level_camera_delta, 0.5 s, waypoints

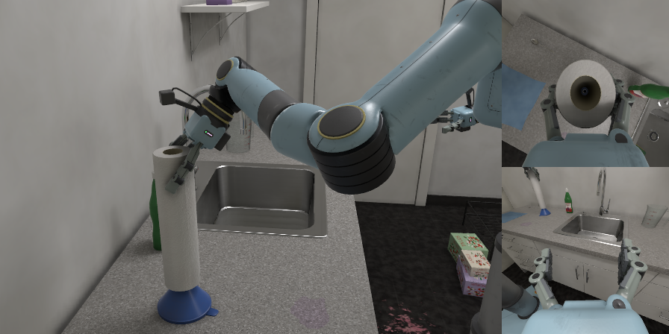R 584 407 1392, -96 15 -22, -23 -3 97, 104. L -159 330 764, -59 78 -19, -31 0 95, 64. Camera 1537, 0 37 93, 100 1 0

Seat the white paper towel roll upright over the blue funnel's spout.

R499500501500500500500 L499501501501500499496
